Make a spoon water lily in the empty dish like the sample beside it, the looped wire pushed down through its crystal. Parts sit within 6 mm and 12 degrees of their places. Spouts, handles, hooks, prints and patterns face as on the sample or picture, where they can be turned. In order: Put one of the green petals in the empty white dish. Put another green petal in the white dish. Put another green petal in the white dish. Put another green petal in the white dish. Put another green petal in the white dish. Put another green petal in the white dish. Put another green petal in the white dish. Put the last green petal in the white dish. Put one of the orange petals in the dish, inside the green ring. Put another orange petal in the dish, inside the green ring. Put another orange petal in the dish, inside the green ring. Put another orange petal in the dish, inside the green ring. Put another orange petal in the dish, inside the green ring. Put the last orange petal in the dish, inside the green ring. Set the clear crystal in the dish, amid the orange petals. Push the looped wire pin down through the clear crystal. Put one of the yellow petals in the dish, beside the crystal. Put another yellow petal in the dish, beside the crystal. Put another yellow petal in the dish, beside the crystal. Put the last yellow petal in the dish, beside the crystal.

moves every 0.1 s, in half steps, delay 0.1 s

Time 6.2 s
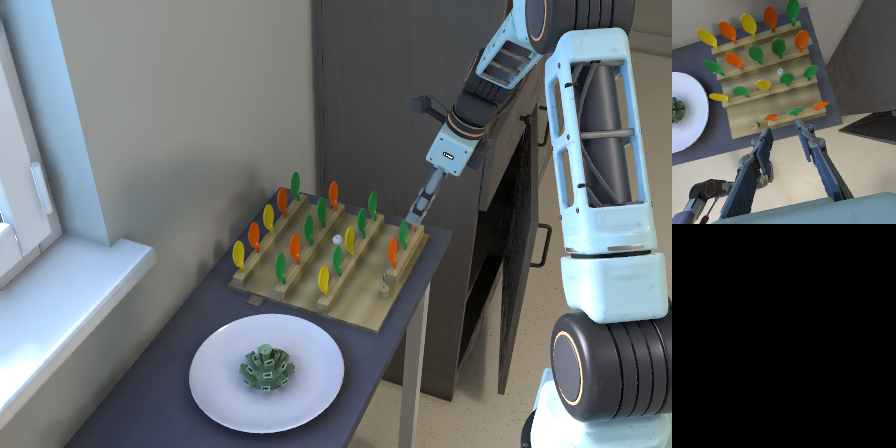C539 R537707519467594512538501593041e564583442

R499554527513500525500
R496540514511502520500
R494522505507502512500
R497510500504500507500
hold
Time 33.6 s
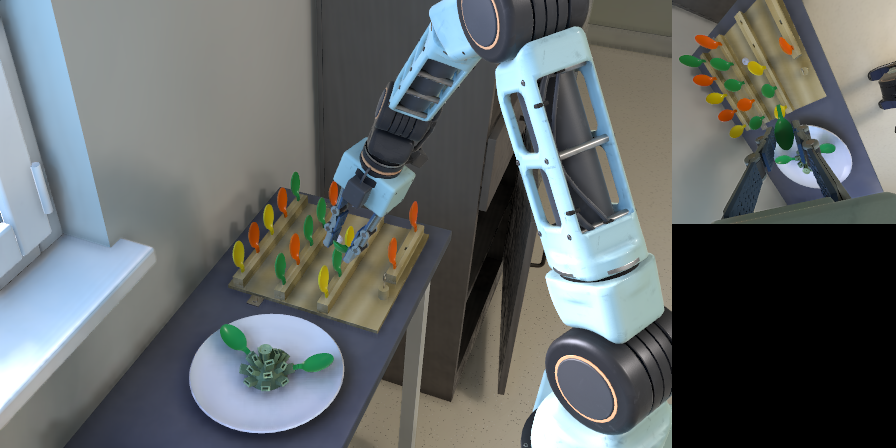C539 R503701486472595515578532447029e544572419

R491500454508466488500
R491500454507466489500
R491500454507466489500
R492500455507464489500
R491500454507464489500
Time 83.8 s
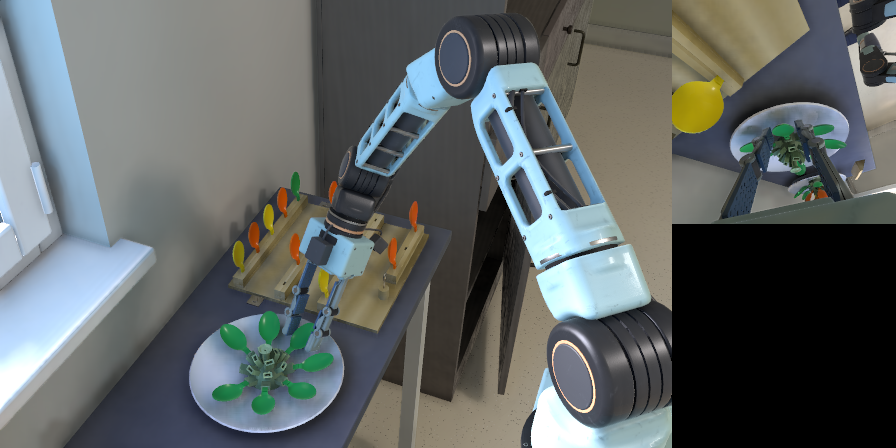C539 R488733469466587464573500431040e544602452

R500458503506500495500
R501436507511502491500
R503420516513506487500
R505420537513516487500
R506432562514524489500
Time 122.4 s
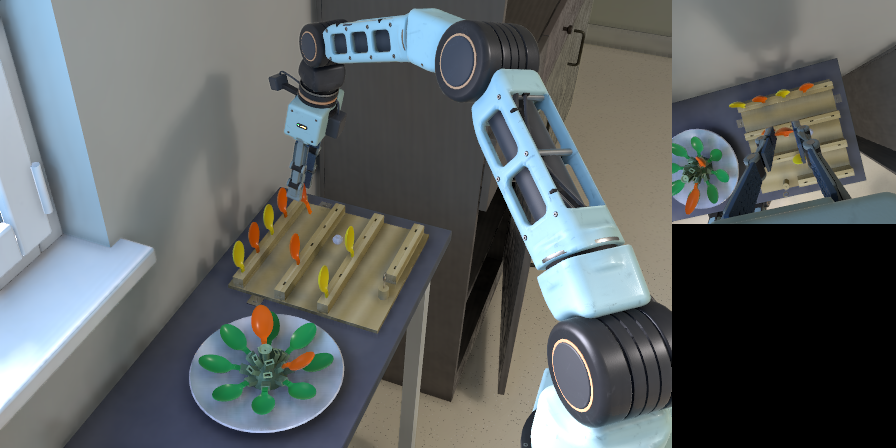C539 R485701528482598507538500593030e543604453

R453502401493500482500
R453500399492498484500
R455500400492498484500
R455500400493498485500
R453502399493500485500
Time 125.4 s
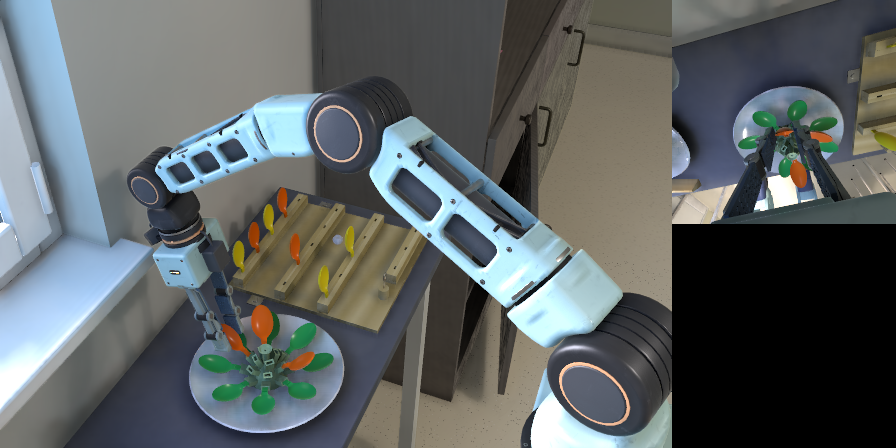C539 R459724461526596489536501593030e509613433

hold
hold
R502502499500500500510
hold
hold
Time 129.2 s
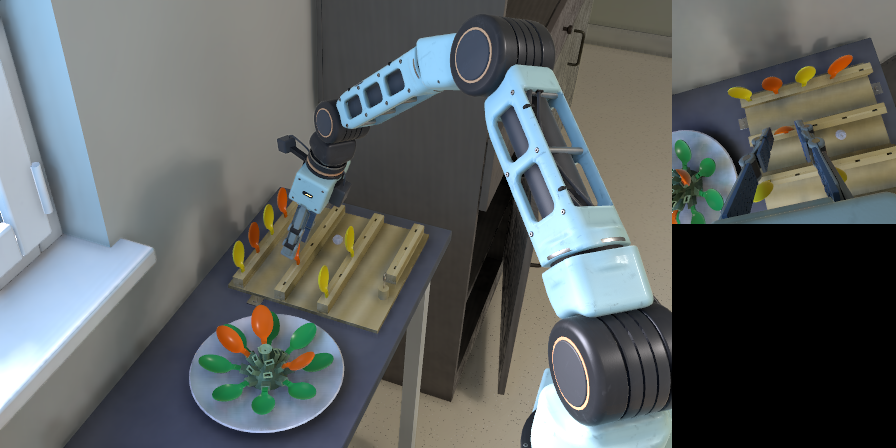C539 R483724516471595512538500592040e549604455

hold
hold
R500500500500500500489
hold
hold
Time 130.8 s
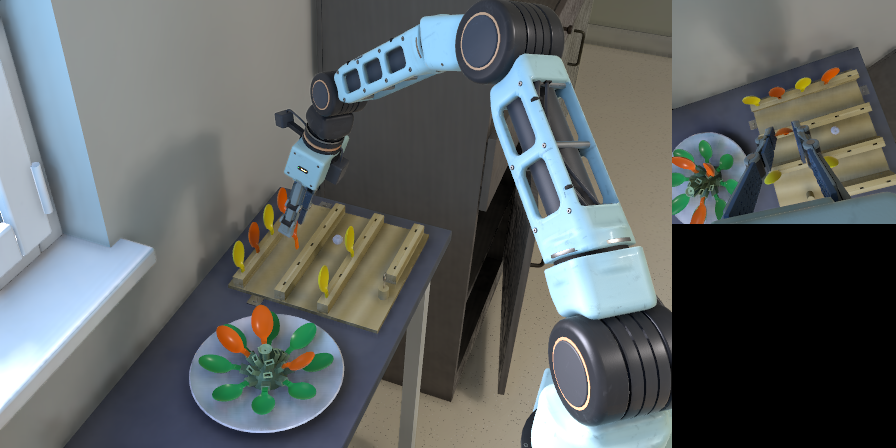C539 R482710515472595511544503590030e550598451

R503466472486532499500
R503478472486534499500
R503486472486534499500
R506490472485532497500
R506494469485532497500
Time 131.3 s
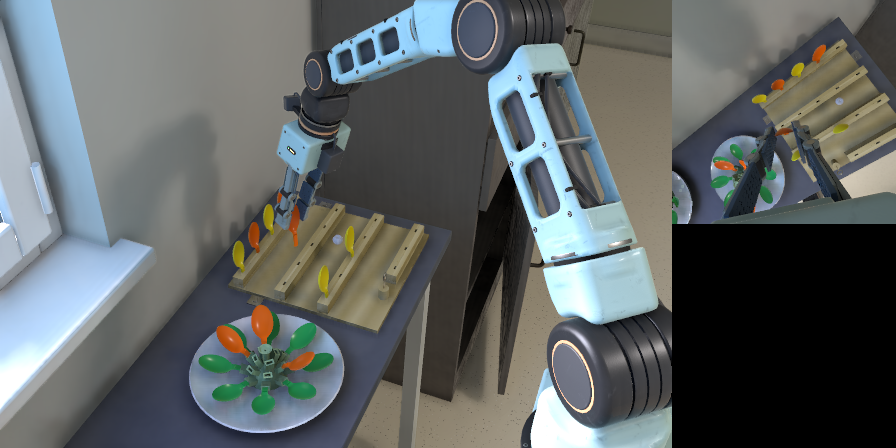C539 R483702508476597507567512573030e547590444

R506498472486534496500
R506498472486534496500
R504498471487534497500
R506502469489534496500
R506502472489534496500
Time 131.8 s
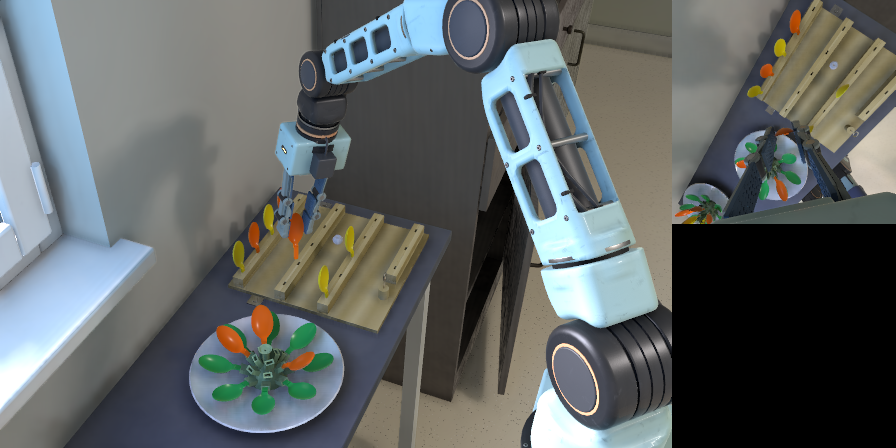C539 R484701499480598501589517543030e544587440

R504500471487534497500
R507500471487534497500
R506500469487534497500
R504500471487534497500
R504500471490534498500
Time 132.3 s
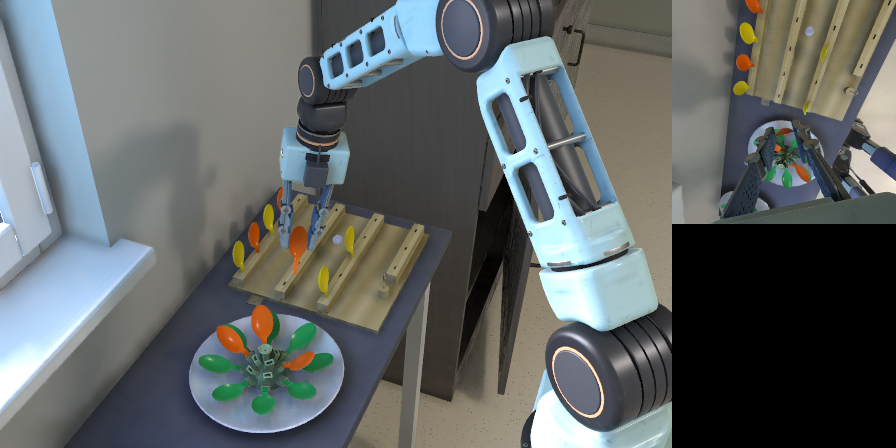C539 R486701491483598496598517509030e542584436

R504500471490534498500
R506498472489534499500
R506500472487534497500
R506502469487534497500e502490490
R504500471490534498500e504490489
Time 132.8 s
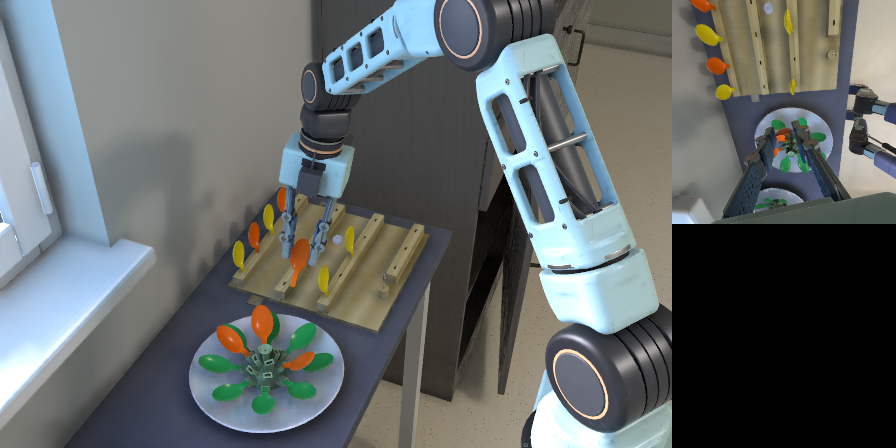C539 R488701483483598491596514475030e541581431

R506500472490534498500
R504500471487534497500
R506504469487534497500
R506508472489534499500
R506518472487532500500
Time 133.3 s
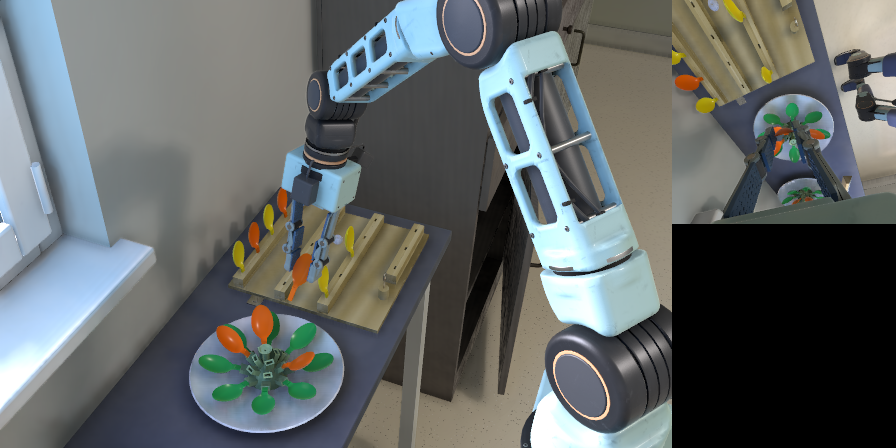C539 R489702475482597487582508444030e541579428

R506528472483532501500
R504548473483528504500
R504564479482522507500
R503564487486514509500
R500552497491506508500
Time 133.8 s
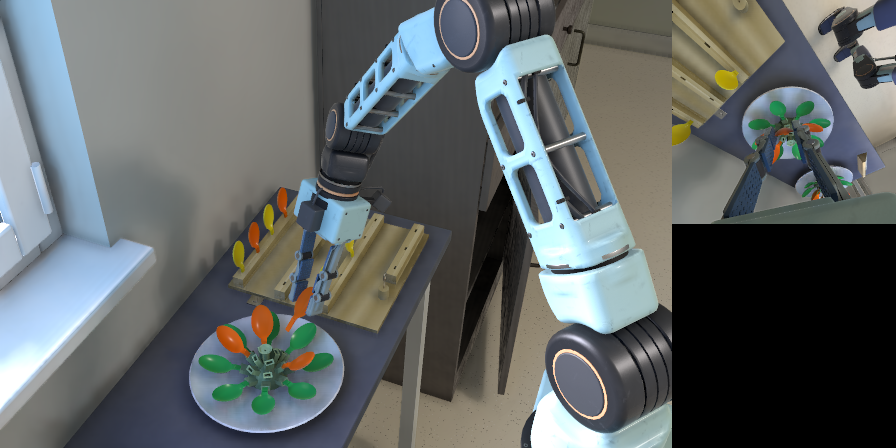C539 R490714468474594478565500424030e541582433

R499530498
R500512500500500503500
R500502500500500503500
hold
hold
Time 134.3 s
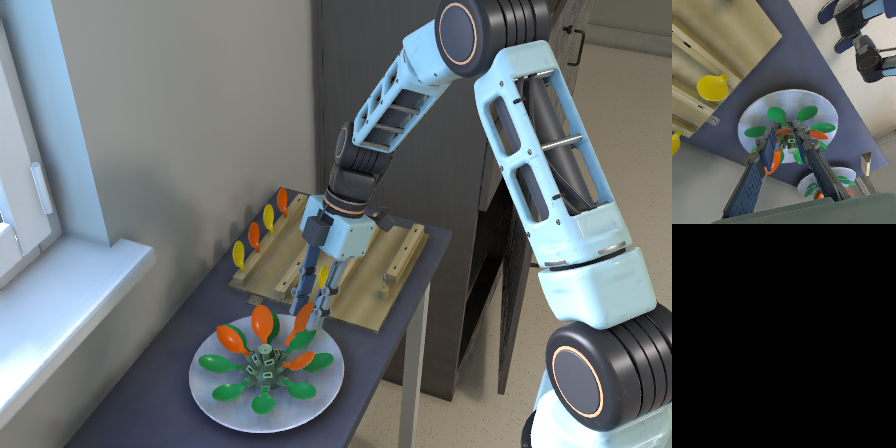C539 R490720468471592475564499423030e542587439

hold
hold
R497504497502500499500
R494510492503502497500
R492510491
R493508495
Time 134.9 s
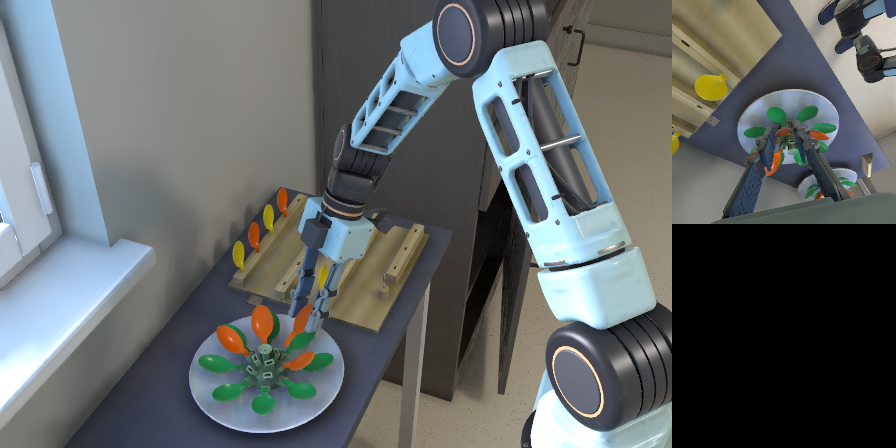C539 R490721467471593476563500423030e541587438

R495506497
R493508495
R495508494
R493510495
R492510494
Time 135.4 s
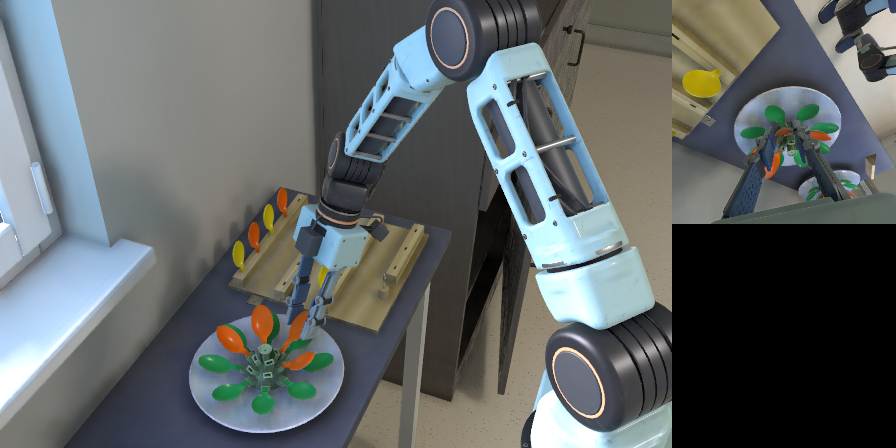C539 R488723466471593476563500422030e540588439

R492510494
hold
hold
R499502498500500500510
hold
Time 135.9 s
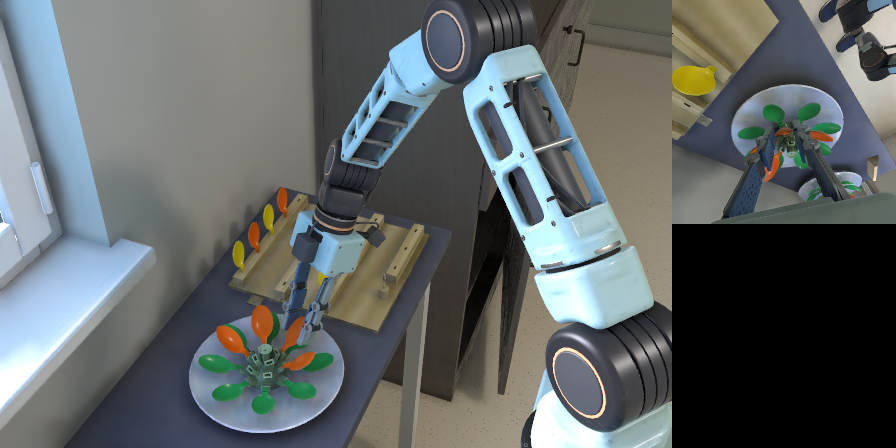C539 R487725465471593477563500422030e539589439

hold
hold
hold
hold
R500478500502500496500
R501456504505500493500
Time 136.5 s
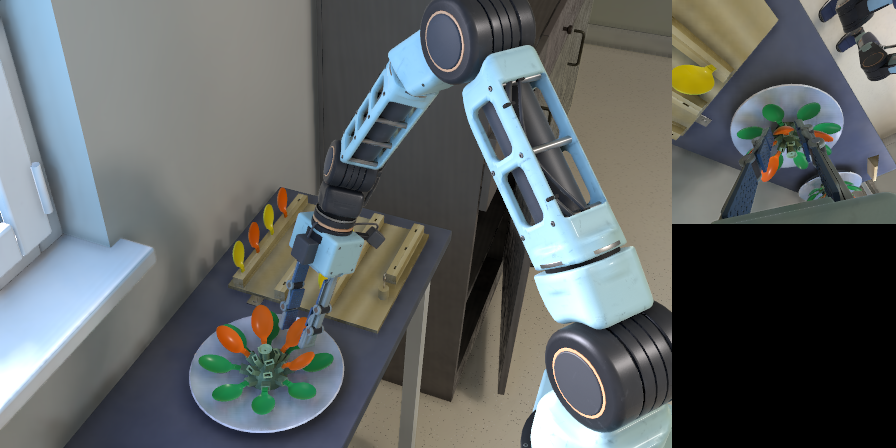C539 R486725465471593477563500422040e539589439

R498436517510506490500
R499430540511514486500
R496444565508524488500
R495468586505532491500
R497486598503536495500
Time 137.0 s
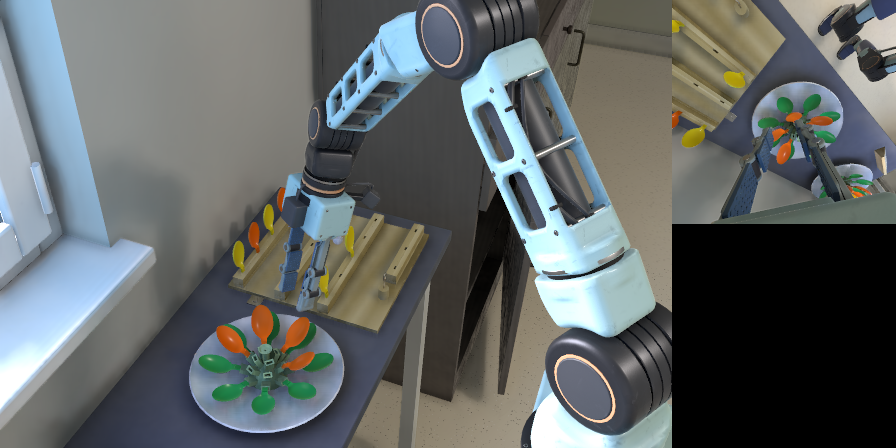C539 R486710473479597487554500416040e536582429

R494494598504536499500
R496498599506538501500
R494498600504538502500
R496500599504538505500
R497500598504536507500e503540542
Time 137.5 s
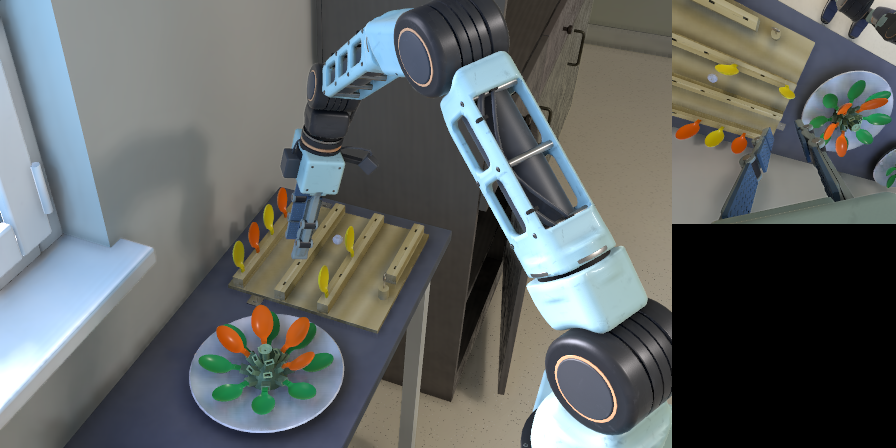C539 R485707500478598497522502402040e531591436

R494500598503536510500
R494500598502536512500
R495500595503536513500
R495502595503534516500
R492510589502532519500
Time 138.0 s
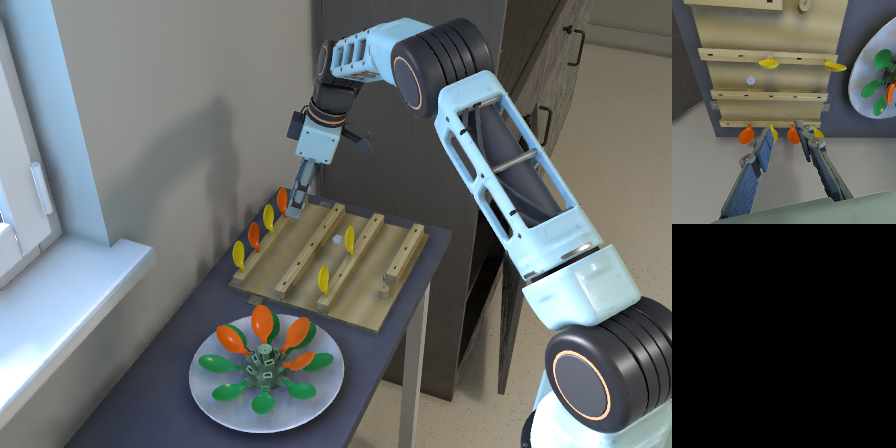C539 R483707527471595507487503401040e531604447

R491520584503530523500
R489532569507522528500
R489542550508516529500
R490542529509510526500
R492534512509504521500
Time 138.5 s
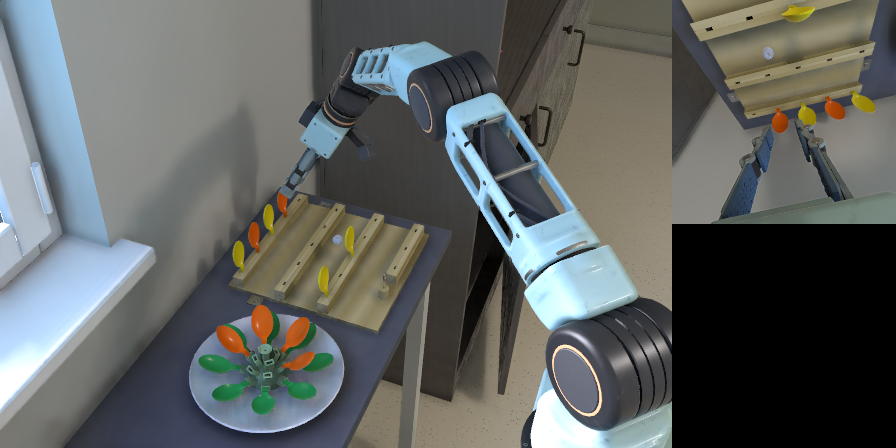C539 R481714547454587518463499407040e538619458

R494522502506500513500
R497510500
R498504501501500502500
hold
hold
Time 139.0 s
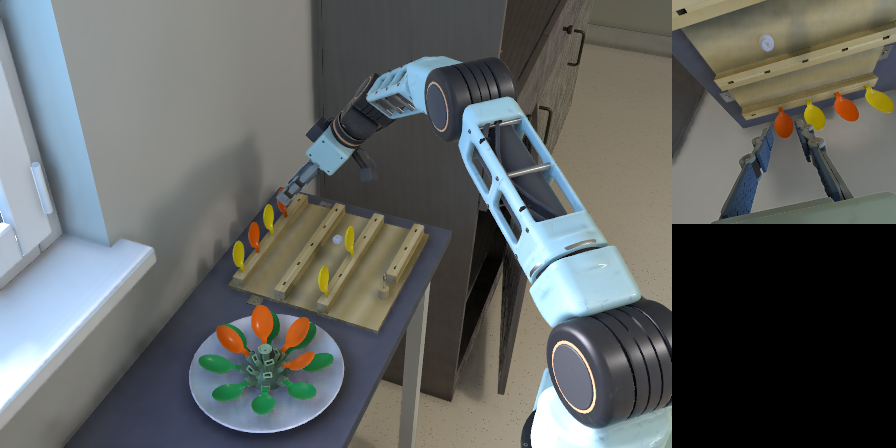C539 R479720549445581522462499408040e543621461

hold
hold
R494508502
R488516504
R485522504
R485522504
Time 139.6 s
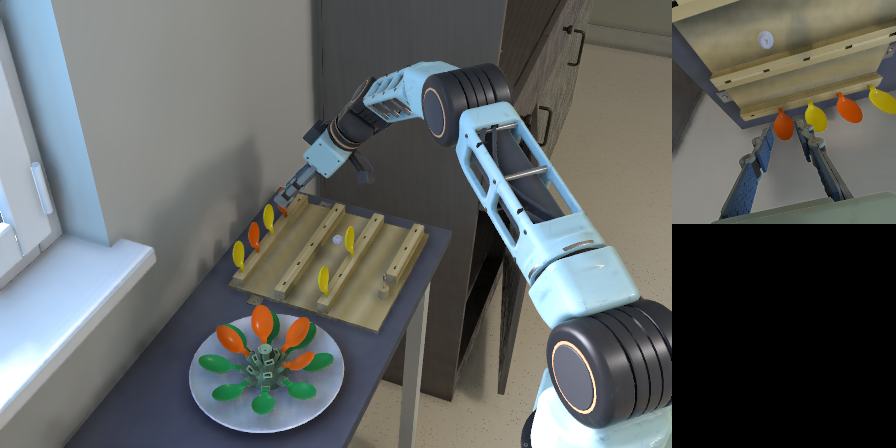C539 R478722550445581522462499407040e542623461

R487518506
R489516506
R494510502
hold
hold
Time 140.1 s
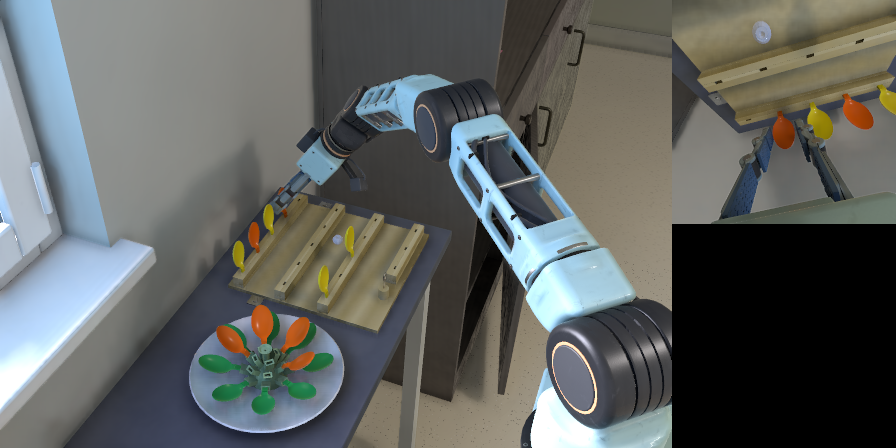C539 R475726551445581522462499408040e540629462

R500500500500500500489
hold
hold
hold
hold
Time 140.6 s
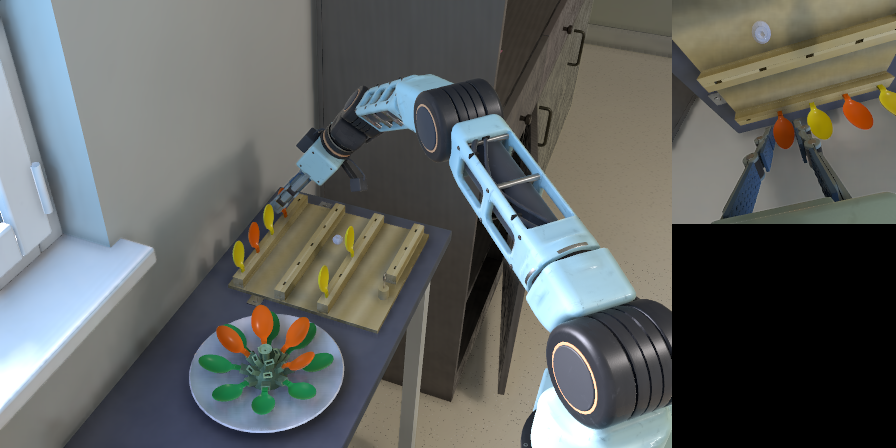C539 R475726551445581522462499408031e540629462

hold
hold
hold
R498478501
R498454501
R498426494503496497500
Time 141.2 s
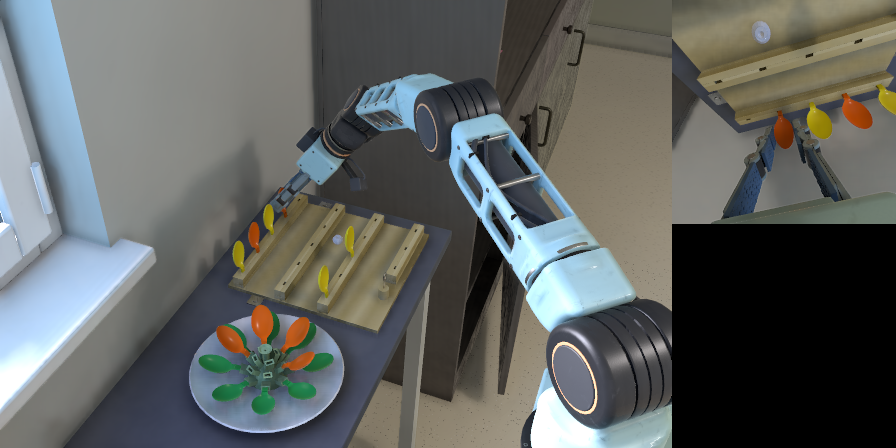C539 R475725551445581522462499408030e540628462

R496414483505492493500
R497422461507482487500
R497442443509474480500
R499462436511472478500
R501476432511470478500
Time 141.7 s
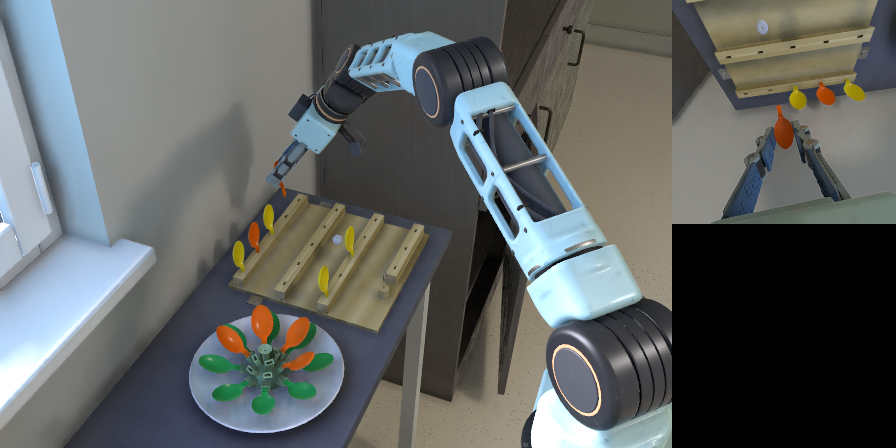C539 R474705543450584520474508404030e537610454

R503488433508468478500
R501494435508468478500
R501498435508468478500
R503500433506468479500
R501500432506468479500
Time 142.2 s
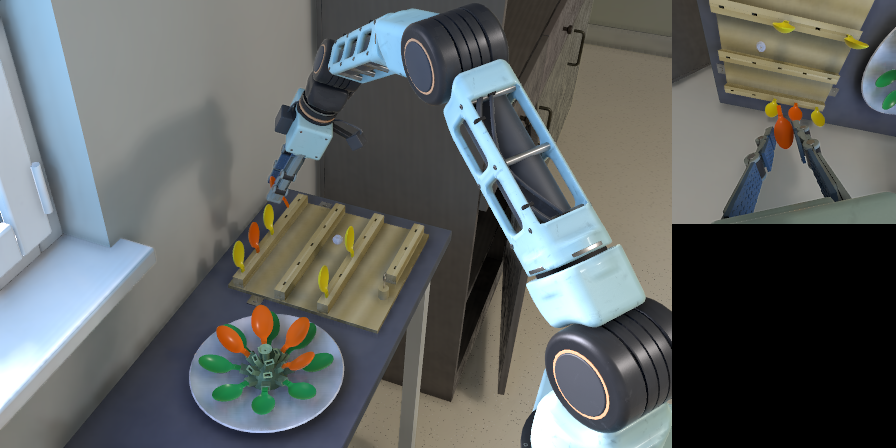C539 R475701527461590516503519402030e533596443

R501500432505468481500
R501500432506466482500
R503502431505466483500
R503502431505466483500
R501500432505466483500
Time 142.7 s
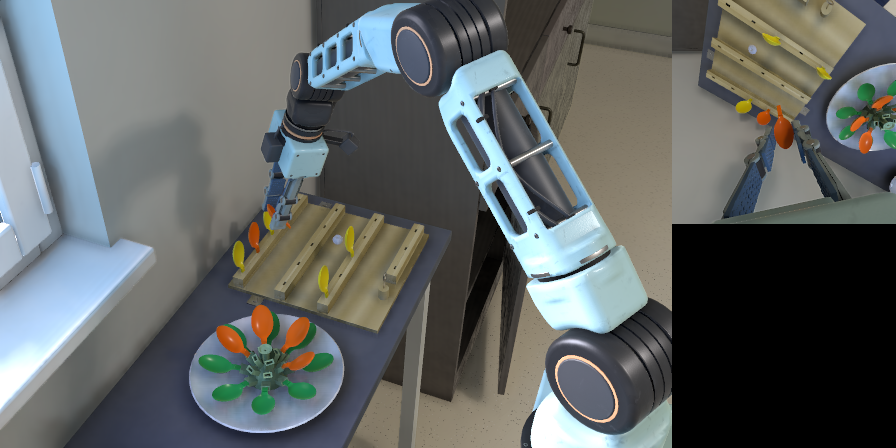C539 R475701506474596512540522411030e530588432

R500500430503464485500
R502500429501464486500
R502500429501464486500
R503502431501464486500
R503502428503464487500
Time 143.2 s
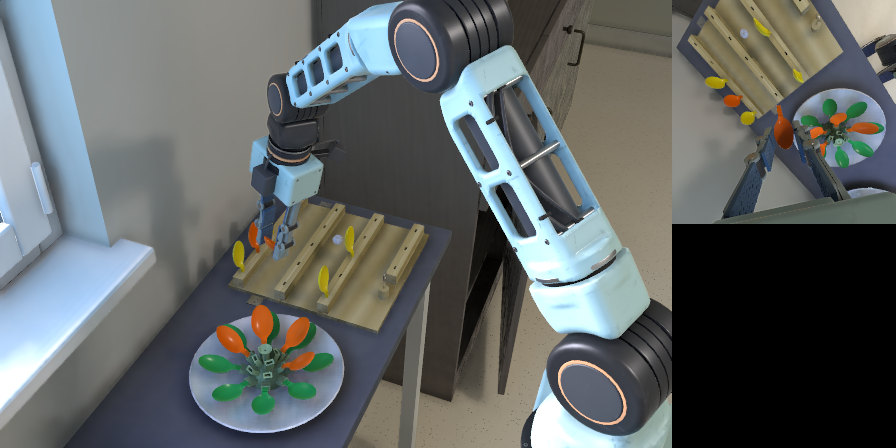C539 R476701487483598509570518430030e529581422

R502500429501464489500
R502500429501464489500
R502500429500464490500
R500500428501464492500
R502502426501462492500e509484477
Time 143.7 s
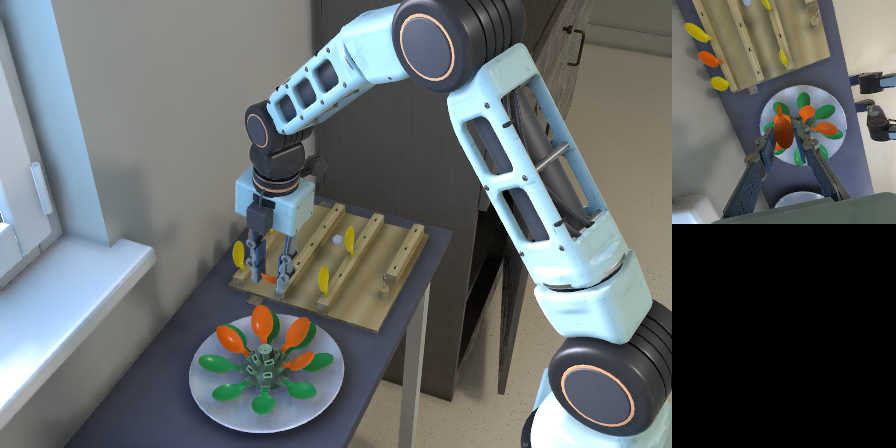C539 R477701467491599506591511459030e530576413

R502504429501462492500
R503506431499464493500
R502514426499462493500
R502526429501464492500
R500546433501466492500
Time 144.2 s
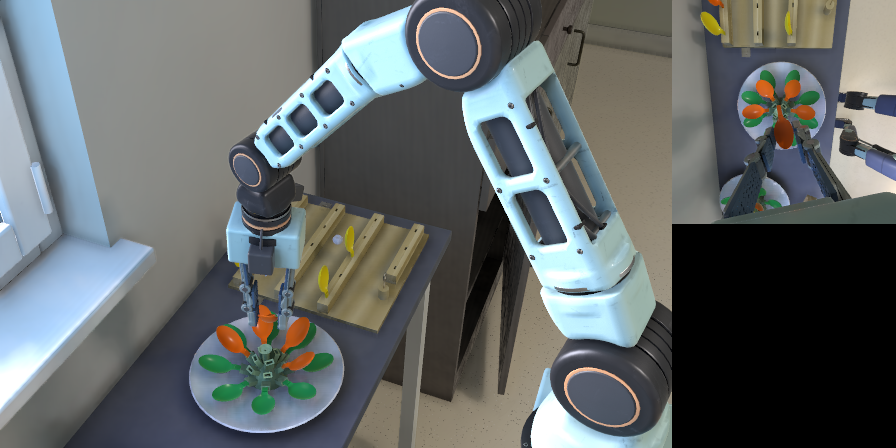C539 R477703447496600505600504495030e532572406

R500564443501470494500
R501566466500482497500
R501556486502494499500
R500534497
R500514500500500500500
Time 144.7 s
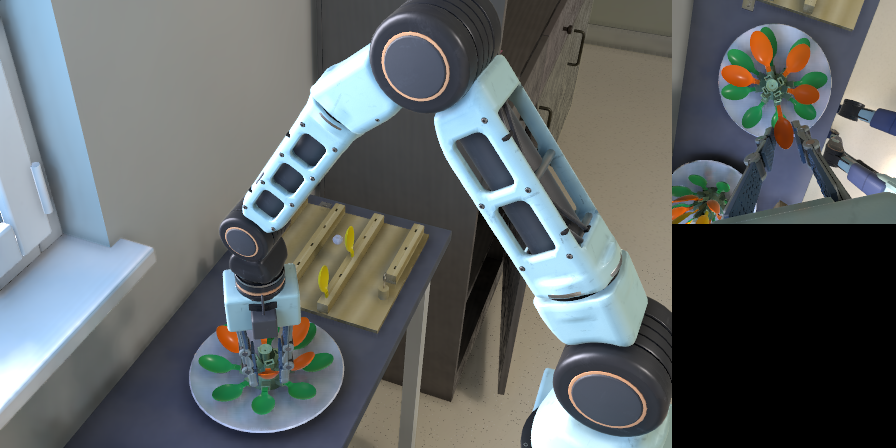C539 R478718435500600506599499516030e523577405

R500504500
hold
hold
hold
hold
R499504506497500500500
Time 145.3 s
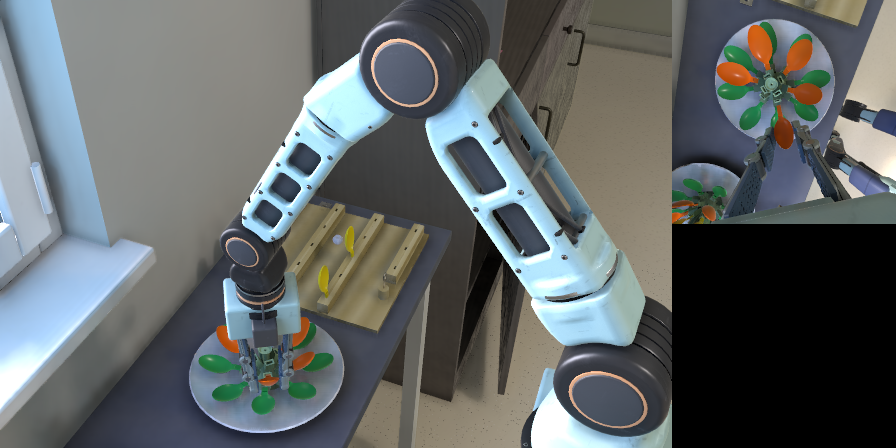C539 R478720435500600506599499516030e522578406

R499508508
R499508508
R497506505
R498506507
R499508508
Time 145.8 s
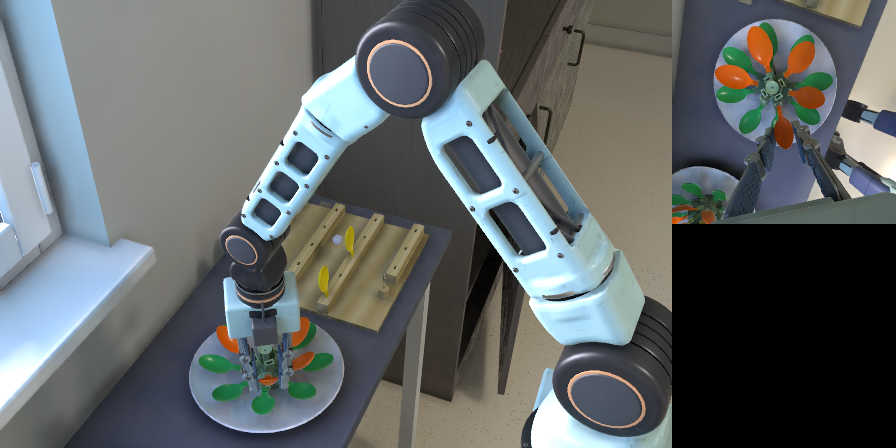C539 R477722437500600505599499516030e521579408

R499510508
R499510508
R498510510
R498508510
R499506506
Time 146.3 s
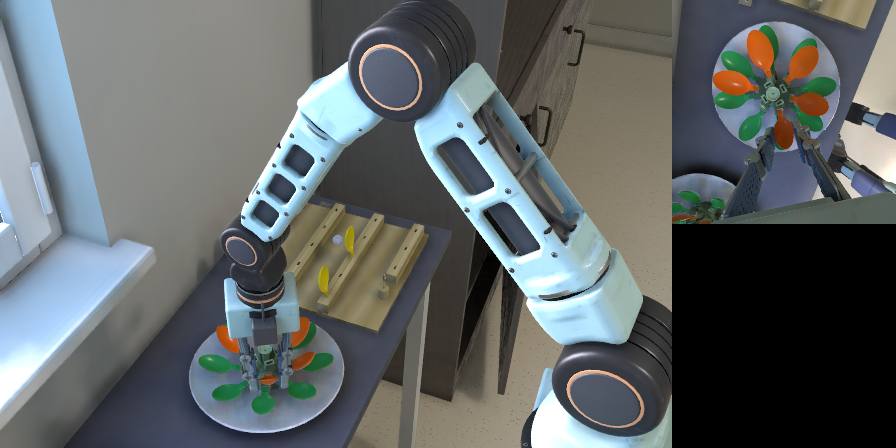C539 R477724439500600505599499516030e520581410

hold
hold
R500500500500500500511
hold
hold
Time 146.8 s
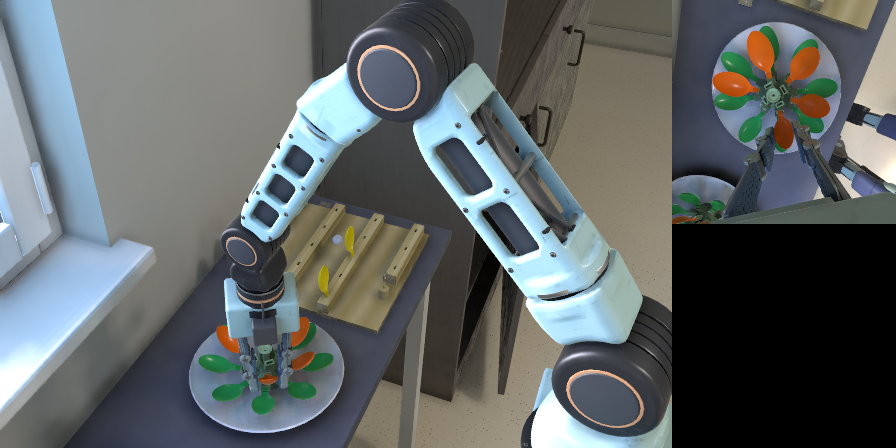C539 R477725439500600505599500516030e519582411

hold
hold
hold
R500480500
R500458503497498500500
R500438516497494500500
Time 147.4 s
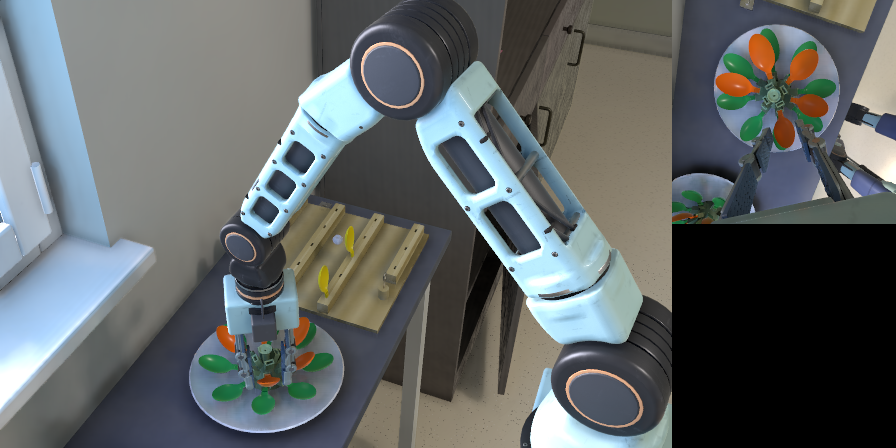C539 R477722439500600505599500517041e520581410

R496430537498488501500
R493444565500478503500
R491466590500468503500
R489486604500464503500
R488494608503464503500
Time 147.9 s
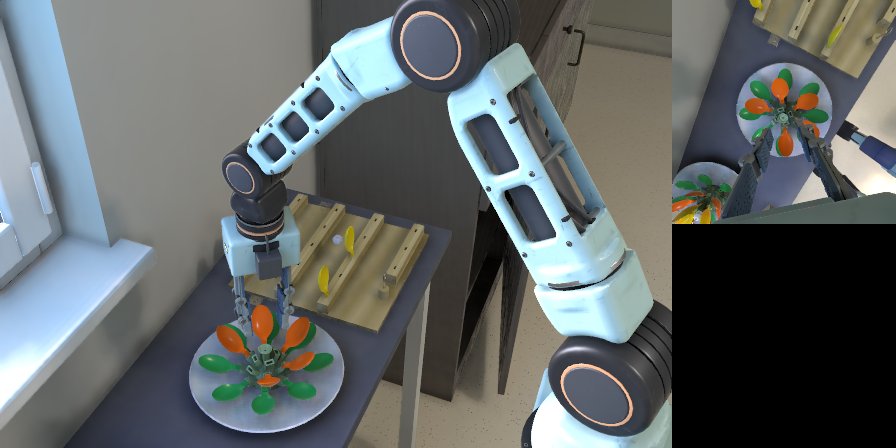C539 R475708456497600503593502536041e529577415

R488498603504464505500
R487500604504464505500e515538565
R488500605507464505500
R489500607507464505500
R488500603507464505500
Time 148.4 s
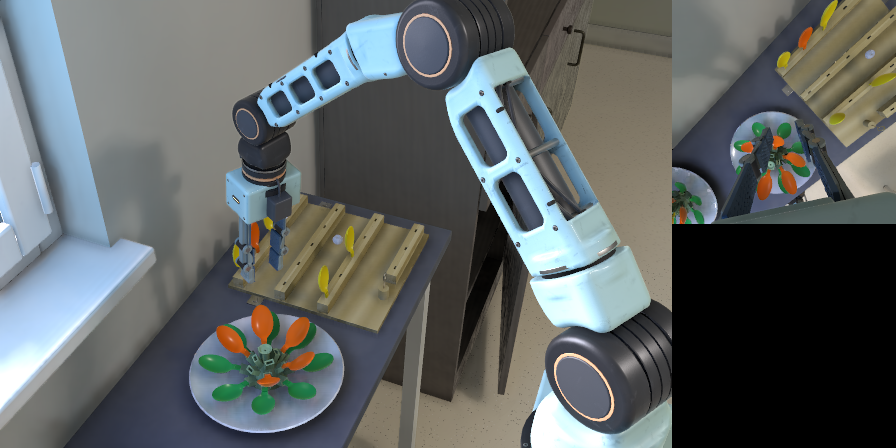C539 R471707485492600504575503566041e532587432

R488500603508464506500
R488502603509464508500
R488506600509466508500
R486518594512468511500
R486530581511472514500
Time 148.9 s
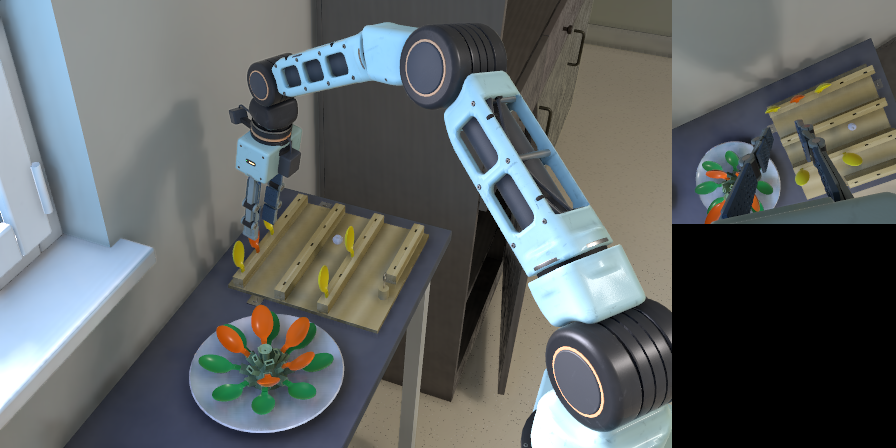C539 R468708510485599506552503586041e534603448

R489538556513482516500
R491542530510492515500
R494528508506498511500
R497512500
R499504498501500502500
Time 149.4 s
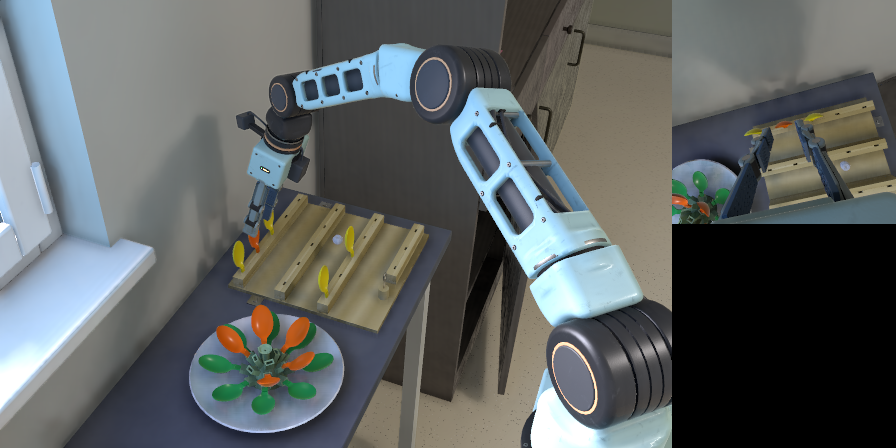C539 R466717524472595511538501592041e538613456

hold
hold
hold
hold
R497510500
R494520502
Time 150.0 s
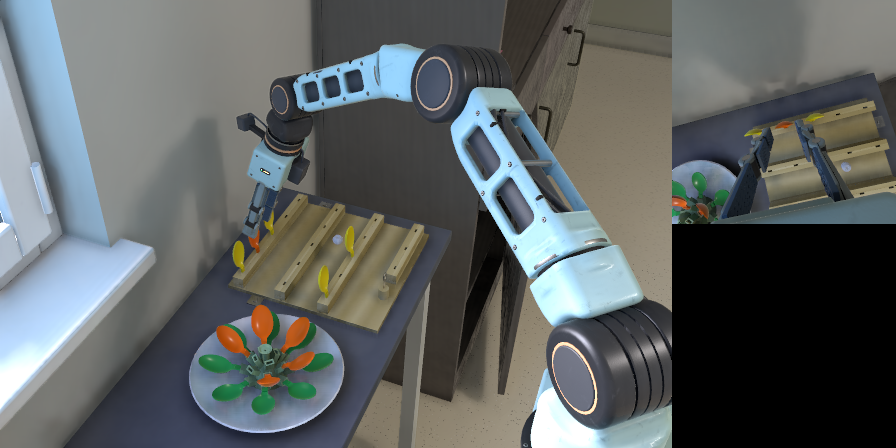C539 R466718523471595511538500592041e539613456

R493526504
R493526504
R491524502501500502500
R494520502
hold
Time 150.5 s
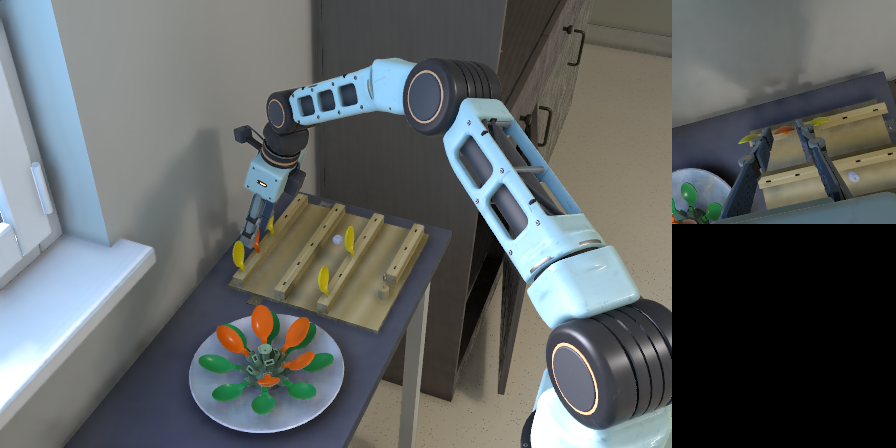C539 R464725524471595512538500592041e537618457

R500502500
R500500500500500500489
hold
hold
hold
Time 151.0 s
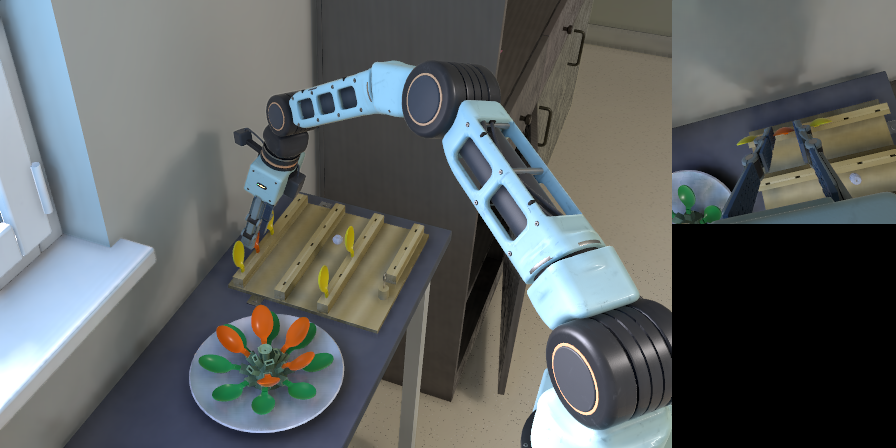C539 R464725524471595512538500592033e536619457

R500500500500500500496
hold
hold
hold
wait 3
R497480500
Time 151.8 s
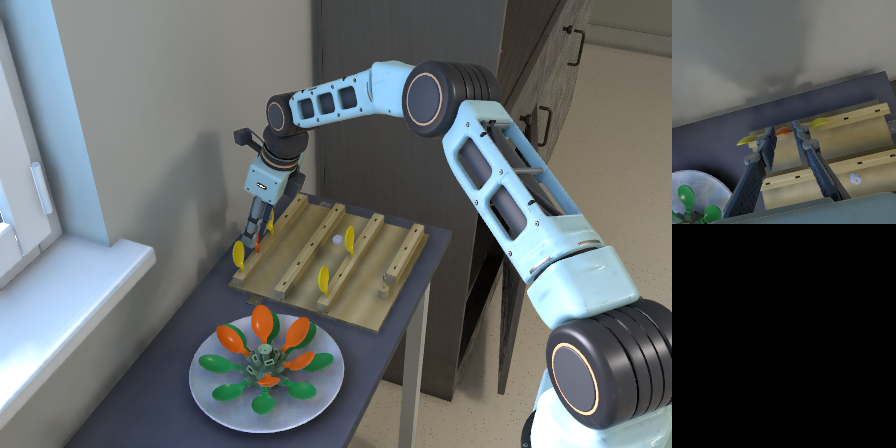C539 R464725524471595512538500592029e536619457

R497456500
R495430494502498499500
R495418484501494494500
R493424459501484489500
R491436435505476483500
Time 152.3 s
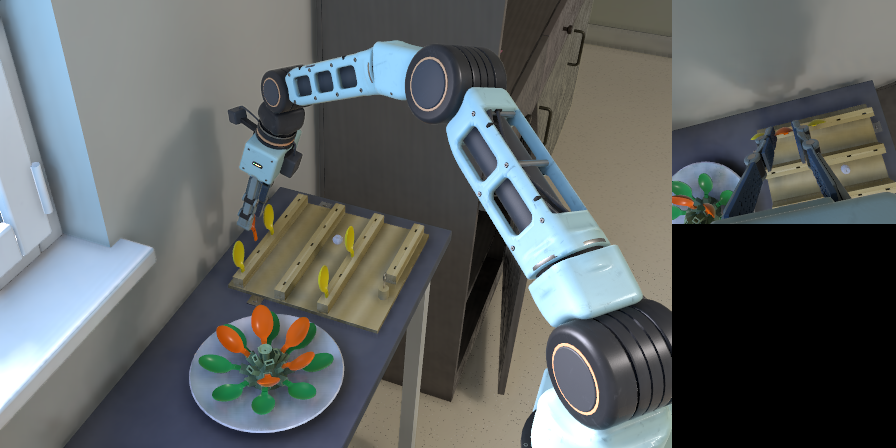C539 R463712523472595512536499593029e537611454

R491458419505472481500
R493476415504470479500
R496492416502470477500
R496498416502470477500e483472467
R496500413502470480500
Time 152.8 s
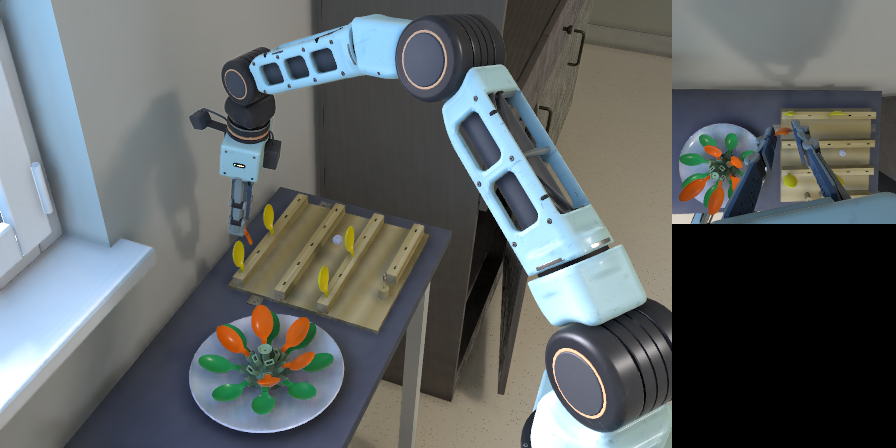C539 R461701502487599510510491599029e532597443

R496500413500470482500
R495500411500468482500
R495500411502468480500
R495500411500468482500
R494500410500468482500
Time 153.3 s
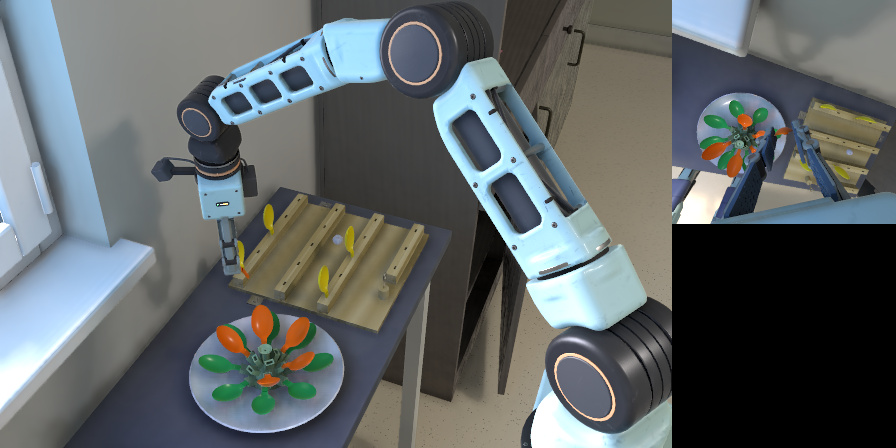C539 R460701478501599511478489597029e527590433

R494500410500468482500
R494504410499468483500
R495512411500468482500
R496526416502470480500
R496552431504476476500
